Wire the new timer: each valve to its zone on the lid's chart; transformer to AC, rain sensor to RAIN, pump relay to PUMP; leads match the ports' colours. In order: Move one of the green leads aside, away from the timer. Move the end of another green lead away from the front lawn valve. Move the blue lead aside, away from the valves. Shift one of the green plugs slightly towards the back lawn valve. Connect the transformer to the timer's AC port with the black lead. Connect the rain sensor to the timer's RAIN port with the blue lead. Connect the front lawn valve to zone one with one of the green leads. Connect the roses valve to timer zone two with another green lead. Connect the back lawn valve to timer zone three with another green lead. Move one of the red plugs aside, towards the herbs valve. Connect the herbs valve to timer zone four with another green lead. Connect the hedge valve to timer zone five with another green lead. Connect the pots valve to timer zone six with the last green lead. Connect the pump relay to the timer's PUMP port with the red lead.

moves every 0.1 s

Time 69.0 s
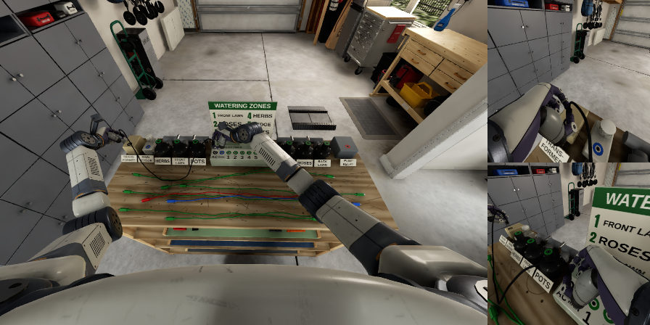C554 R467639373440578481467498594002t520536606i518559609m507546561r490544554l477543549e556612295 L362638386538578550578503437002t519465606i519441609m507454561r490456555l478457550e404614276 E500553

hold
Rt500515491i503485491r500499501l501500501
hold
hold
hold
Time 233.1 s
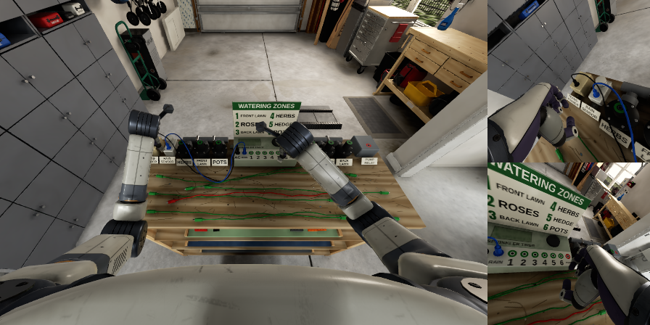C554 R542623347492599506551499586010t518529606i518565607m506543574r490540566l479539559e592616279 L413626358505599509586500449010t517471606i518436607m506457574r490460566l479461560e419624273 E500553

R552495485500497500500 L515493481499514500500
R554496487499496500500e547486467 L515493482499514500500e491503487
R553497489499496500500e546482465 L516494483500514499500
R554498490500497500500e543480463 L518495482500514499500
R553498491500497500500e539478461 L518495483500514500500
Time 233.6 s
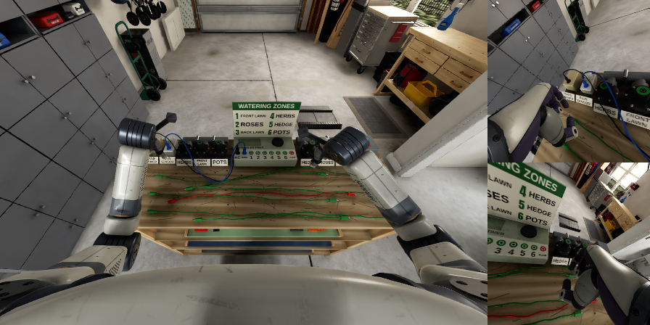C554 R567622340491599505546500589010t518529606i518565607m506543574r490540566l479539559e615609261 L421623350507599508572500431010t517471606i518436607m506457574r490460566l479461560e415626265 E500553

R554498492500497500500 L519496483500513500500
R554498493500497500500 L519496485500513500500
R554499493500497500500 L520498485499514500500
R553499494500497500500 L520498486499514500500
R549499495500497500500 L521499486500514499500
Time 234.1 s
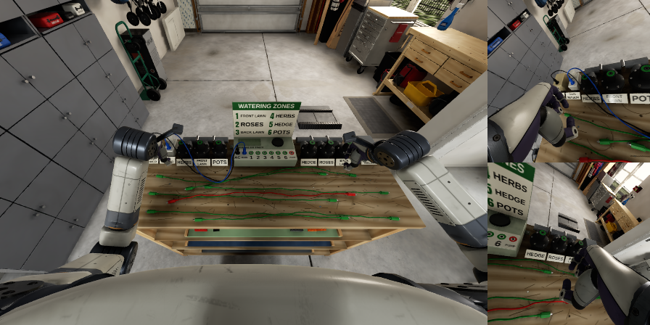C554 R597621336490599504541500591010t518529606i518565607m506543574r490540566l479539559e631595241 L432621340509600505552500414010t517471606i518436607m506457574r490460566l479461560e414628260 E500553

R544499496500497499500 L520499487500513499500
R537500497 L518500489500510500500
R528501498500499500500 L514500491500507500500
R516501499 L509500495
R506500499
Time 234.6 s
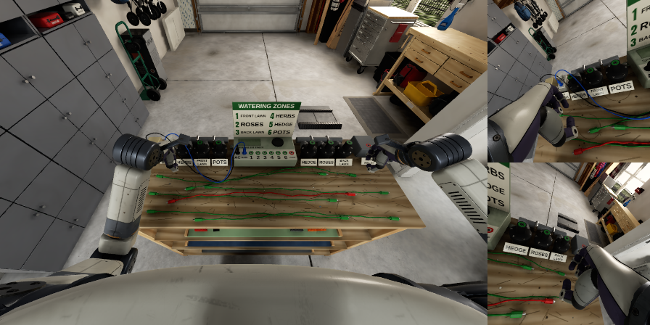C554 R614621335490599504538500593010t518529606i518565607m506543574r490540566l479539559e635589232 L440621335510599504537500407010t517471606i518436607m506457574r490460566l479461560e415629257 E500553

hold
hold
hold
hold
L500499500
hold
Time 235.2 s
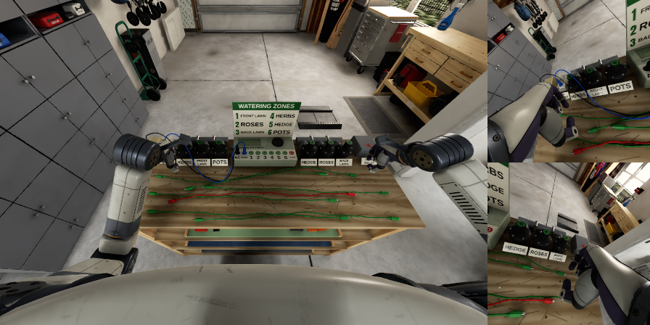C554 R614620334491599504538500593010t518529606i518565607m506543574r490540566l479539559e635589232 L440621335510599504537500407010t517471606i518436607m506457574r490460566l479461560e415629257 E500553

hold
hold
R492503506499498494500 L490502504499503506500
R485506512497497489500 L480505507498506512500
R481508515496496485500 L474507510498508516500
